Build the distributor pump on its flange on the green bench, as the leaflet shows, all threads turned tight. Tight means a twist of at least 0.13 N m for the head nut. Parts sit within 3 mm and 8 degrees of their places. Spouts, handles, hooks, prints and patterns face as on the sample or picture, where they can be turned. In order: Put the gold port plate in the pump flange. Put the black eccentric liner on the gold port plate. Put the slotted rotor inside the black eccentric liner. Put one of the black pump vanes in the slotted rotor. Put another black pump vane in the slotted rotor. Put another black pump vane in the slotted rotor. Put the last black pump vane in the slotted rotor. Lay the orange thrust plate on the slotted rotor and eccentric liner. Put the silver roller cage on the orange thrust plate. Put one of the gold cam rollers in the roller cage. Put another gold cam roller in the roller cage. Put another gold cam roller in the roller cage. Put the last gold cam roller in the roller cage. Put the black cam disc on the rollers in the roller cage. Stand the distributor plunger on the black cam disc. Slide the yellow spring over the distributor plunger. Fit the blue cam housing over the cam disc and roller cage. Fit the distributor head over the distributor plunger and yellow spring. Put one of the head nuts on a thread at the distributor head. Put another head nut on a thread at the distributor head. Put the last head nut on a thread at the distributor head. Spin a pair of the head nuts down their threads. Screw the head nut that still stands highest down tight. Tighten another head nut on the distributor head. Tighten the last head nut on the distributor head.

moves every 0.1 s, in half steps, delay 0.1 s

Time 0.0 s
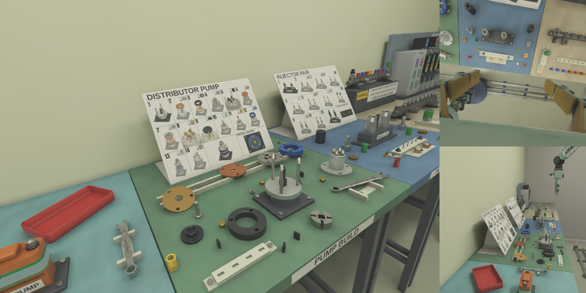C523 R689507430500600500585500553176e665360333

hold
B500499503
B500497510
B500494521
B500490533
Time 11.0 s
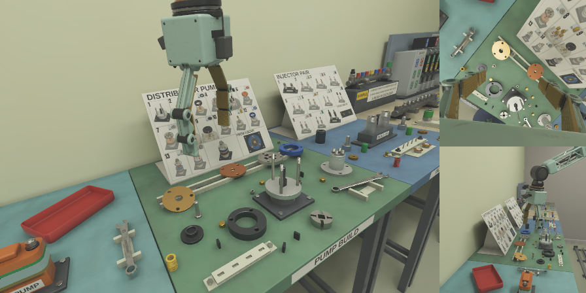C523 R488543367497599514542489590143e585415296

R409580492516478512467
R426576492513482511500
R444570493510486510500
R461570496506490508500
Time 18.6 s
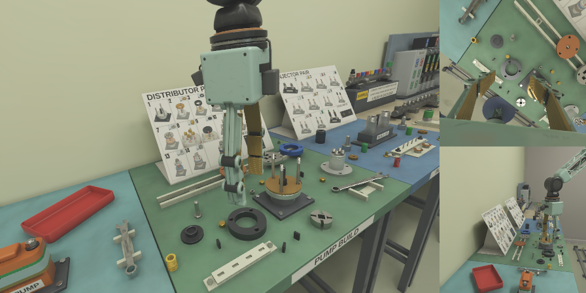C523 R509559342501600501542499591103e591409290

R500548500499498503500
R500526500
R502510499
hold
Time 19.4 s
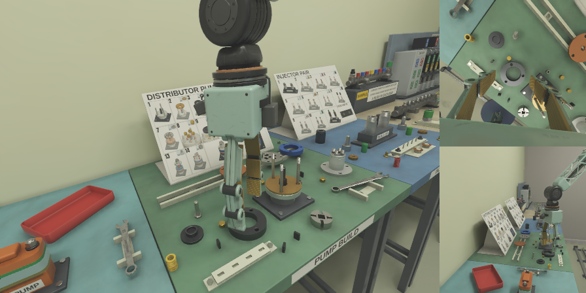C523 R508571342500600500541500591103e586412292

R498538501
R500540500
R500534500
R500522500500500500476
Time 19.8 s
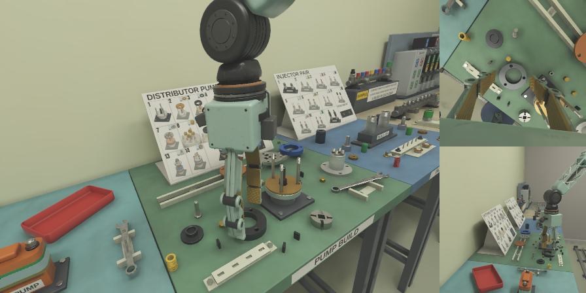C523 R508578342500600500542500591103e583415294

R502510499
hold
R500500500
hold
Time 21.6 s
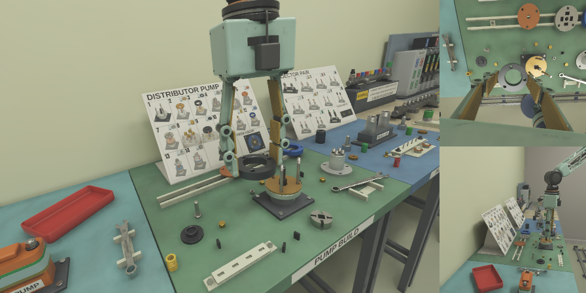C523 R515548347500600500596500527084e599404289

R524484519500588500500
R525490521500588500500
R525492521500586500500
R522496520499586498500
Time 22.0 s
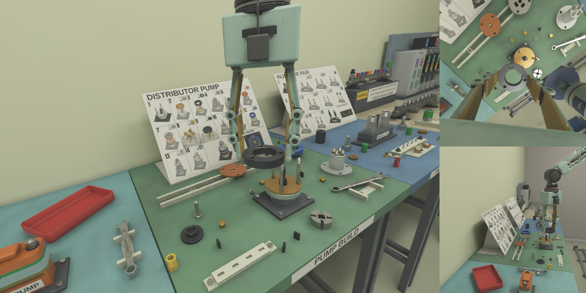C523 R520545351499600500593501464084e603402290

R524496519499586498500
R525498521502588499500
R525496521502588499500
R524498519500586500500
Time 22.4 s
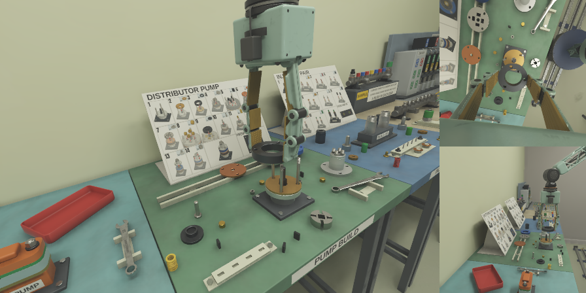C523 R525544356500600500553500415084e605402292

R524500519500586500500
R524506519500588500500
R522512520502586499500
R517516516502564499500
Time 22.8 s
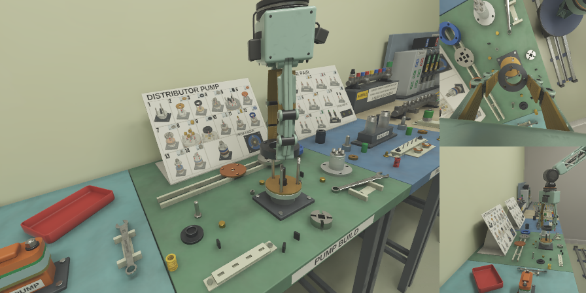C523 R530545360499600500491500400084e608402293

R511514508500532500500
R504510503500510500500
hold
hold
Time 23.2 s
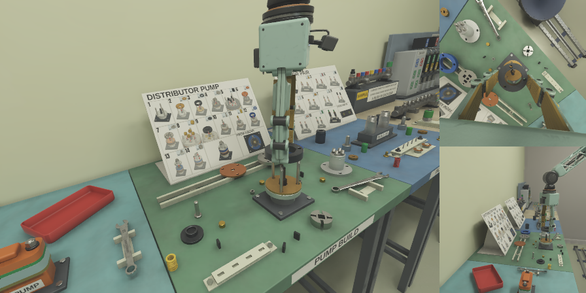C523 R532549362499600500462500408084e608402295

hold
R500498500500502500500
R500506500500504500500
R500516500500504500500
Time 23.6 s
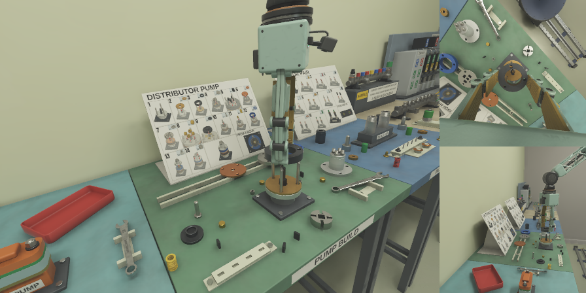C523 R532549362500600500461500408084e607402295

R499532498
R498546501
R498558501
R498562501
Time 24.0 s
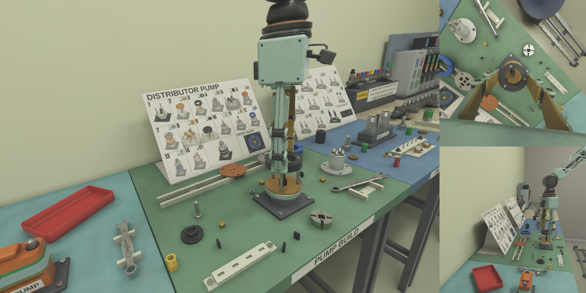C523 R532556362500600500460500409084e605404297

R498552501
R499536503500500500513
R500514500
hold
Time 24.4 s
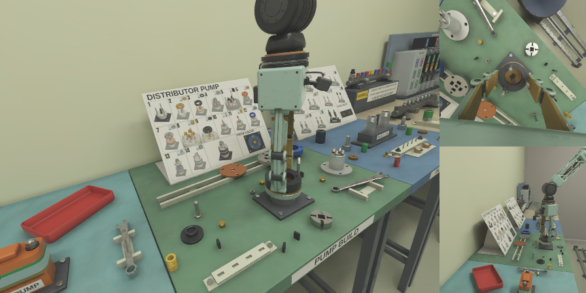C523 R532567362500600500460500409084e600408301

hold
hold
hold
R500500500
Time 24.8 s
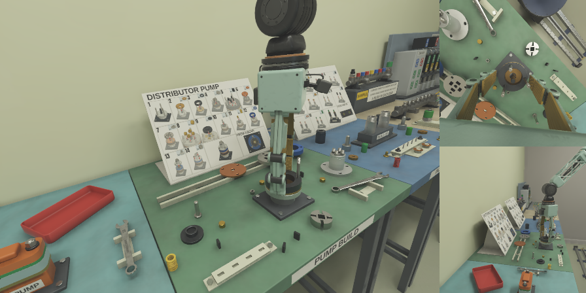C523 R532568362500600500460500409098e600408301

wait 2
R500478500
R500452500
R502422499
R502414499500494500500
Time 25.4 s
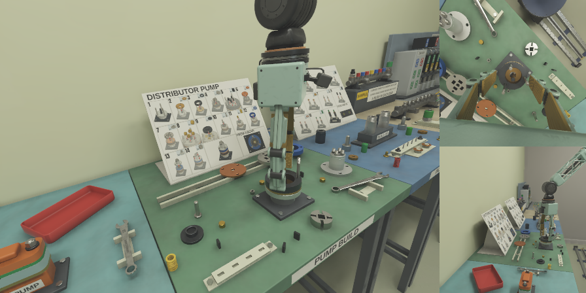C523 R532563362500600500460500409098e602407300

R511420487500470500500
R519442476499444498463
R525468466499426498500
R527484465499418498500
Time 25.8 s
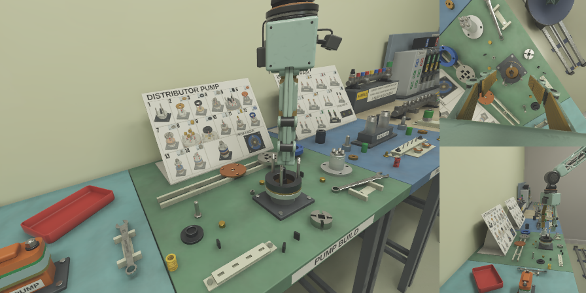C523 R534547360499600501479500402098e610400293

R530496463499414498500
R530502463499414498500
R530508463499414498500
R529520464499416498500
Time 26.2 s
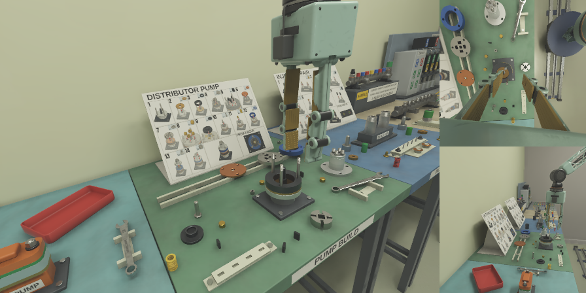C523 R540545352500600501540501408060e615396287

R529532464499416498500
R526550468499424498500
R522564473497438499500
R515576481497456499500
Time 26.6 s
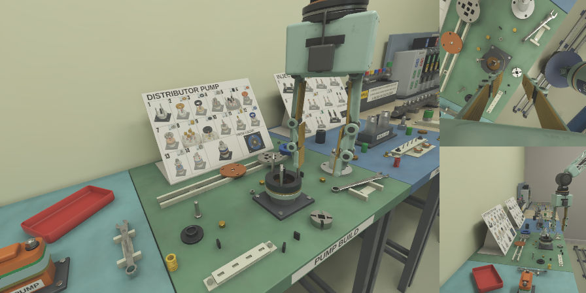C523 R546552345500600501585501447061e617395284

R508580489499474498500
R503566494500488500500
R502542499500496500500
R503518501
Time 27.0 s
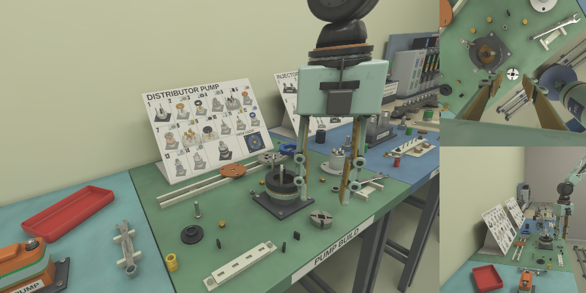C523 R548568342500600500595500468061e611399289

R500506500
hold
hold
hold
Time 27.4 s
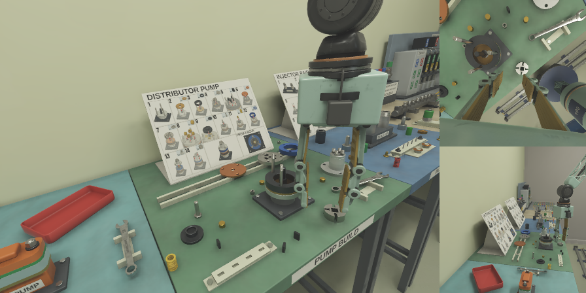C523 R548570342500600500595500468060e610399290

R501502502
R509516504
R516532509
R514538509
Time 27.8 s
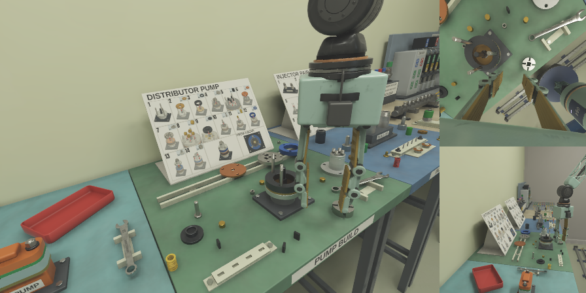C523 R549571342500600500595500468061e610400291

R506532503500500500476
R501518502
hold
hold
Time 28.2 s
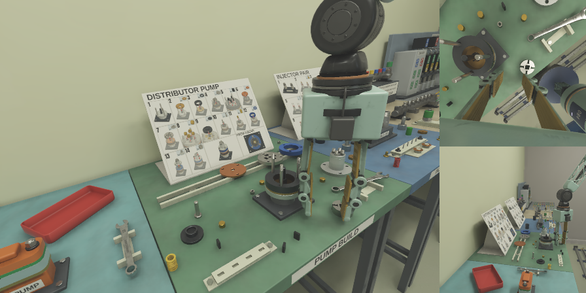C523 R551577343500600500595500468052e607402294

hold
hold
hold
hold
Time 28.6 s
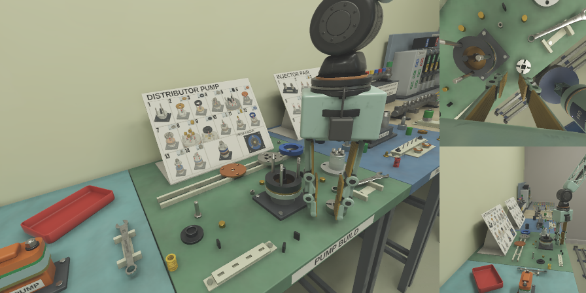C523 R550577343501600500595500468036e607402294

R502506499498500501524
hold
hold
hold
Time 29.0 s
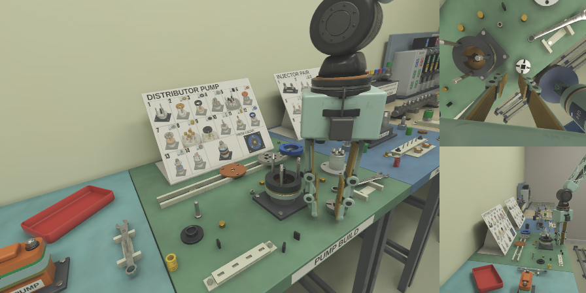C523 R551577343501600500595499469040e607402294

hold
hold
R498498501
R498488501
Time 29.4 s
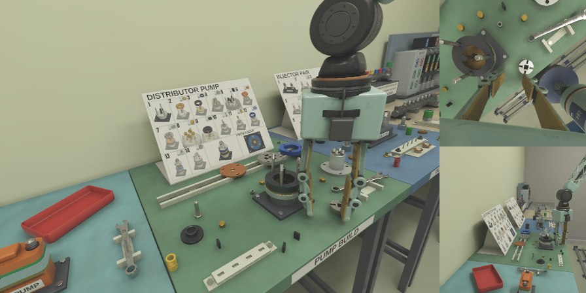C523 R551578343501600500595499469059e607402294

R500480500
R500478500
R498486501
R500494500
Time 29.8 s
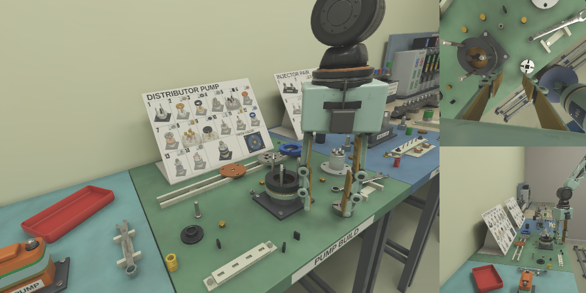C523 R550574343500600500595500468061e609401293

hold
hold
hold
R500484500500492500500
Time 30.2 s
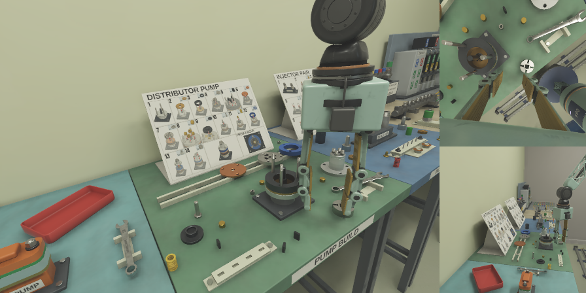C523 R551574343500600500595500468061e609400292

R497470499500480500500
R499468498500456500500
R497480499500432500500
R497486499500418500500
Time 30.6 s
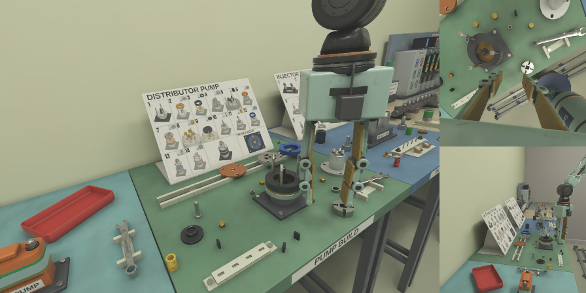C523 R550569343500600500600500491061e612399290

R497492499500414500500
R497496499500414500500
R497498499500416500500
R499500498500416500500
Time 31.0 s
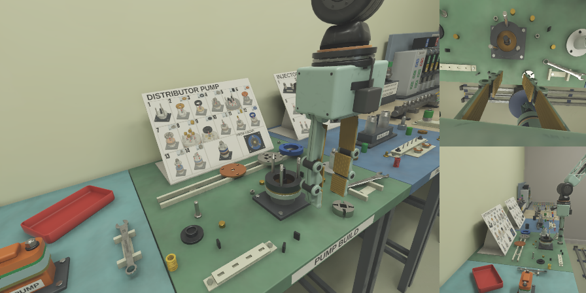C523 R550567343500600500586500551061e613398289

R499504498500416500500
R499508498500416500500
R498512501500432500500
R498516501500462500500
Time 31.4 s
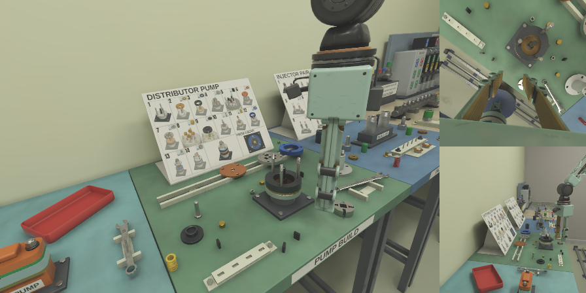C523 R550568343500600500541500591061e612398289

R500514500
R500508500501498502500
hold
hold
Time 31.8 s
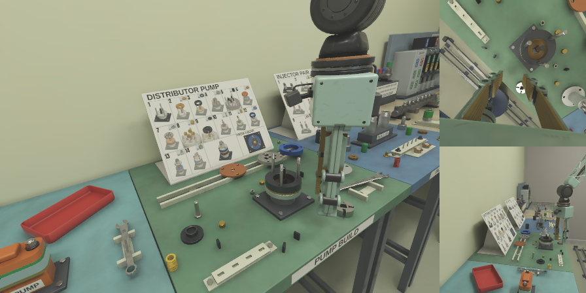C523 R549570343500600500531500595061e611399290

hold
R503490501
R511480503
R534480516500502500500
R554488530499504498500
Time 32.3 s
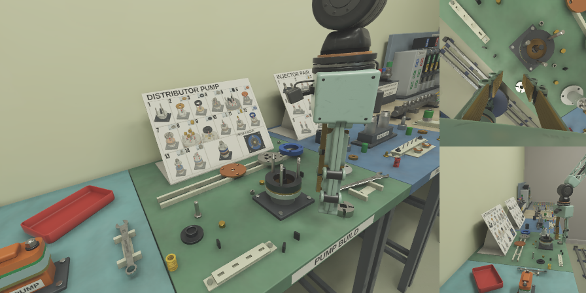C523 R550568343499600500532500595061e612398289

R557502531499506498500
R544514524
R525520514
R510516506
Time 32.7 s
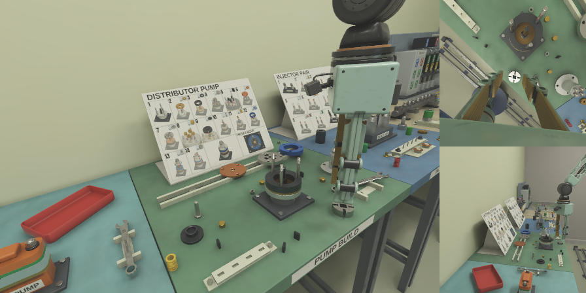C523 R561568348499600500535501594061e618397292

R499508498
hold
hold
R500500500
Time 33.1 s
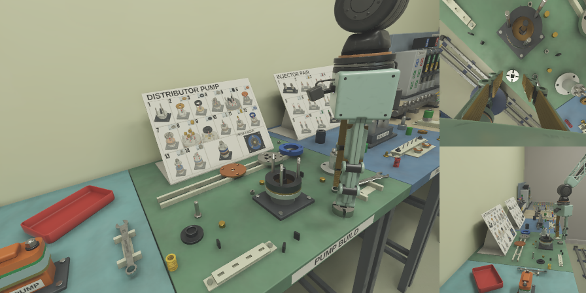C523 R562570349500600500535500594061e617398293

R500504500
R500518500
R502534499
R502538499
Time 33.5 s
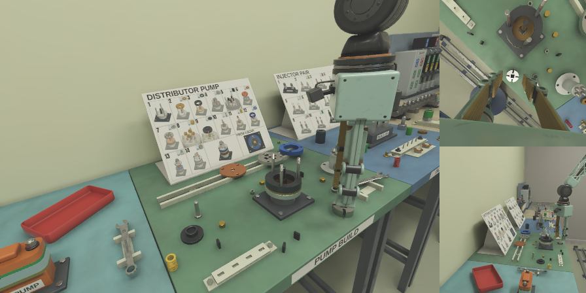C523 R562571349500600500535500594061e616398294

R500532500500500500476
R500518500
hold
R500498500
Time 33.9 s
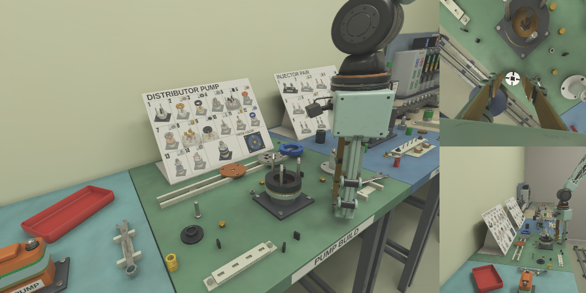C523 R562578349501600500535500594054e613401297

hold
hold
hold
hold
R500480500
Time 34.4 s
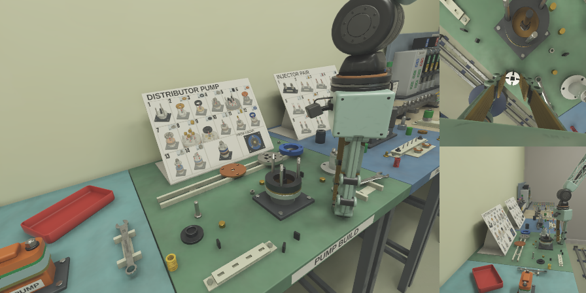C523 R562578349500600500535500594041e613401297

R497456499
R496424500500502500500
R491406505500506500500
R485394506500512500500
